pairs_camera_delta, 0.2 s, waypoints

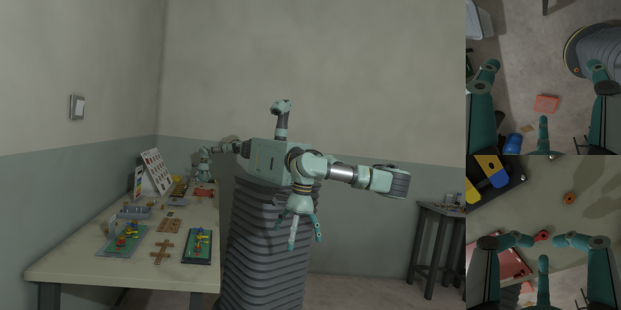R -239 205 1996, -11 99 11, 77 1 63, 32, tips 0 -24 133, 21 12 133, -21 12 133. L 205 271 853, -11 99 11, -60 -16 78, 142, tips 0 82 147, 71 -41 147, -71 -41 147. Base. Camera 488, 11 -99 -11

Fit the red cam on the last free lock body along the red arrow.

R: position x=+1 y=+1 z=+0 grip=-1 thumb thumb_x=+0 thumb_y=+0 thumb_z=+0 index index_x=+0 index_y=+0 index_z=+0 middle middle_x=+0 middle_y=+0 middle_z=+0 | L: position x=+0 y=+0 z=+0 rotation rx=+0.1 ry=+0.0 rz=+0.1 | base forward=+0 left=+0 turn_left=+0.0
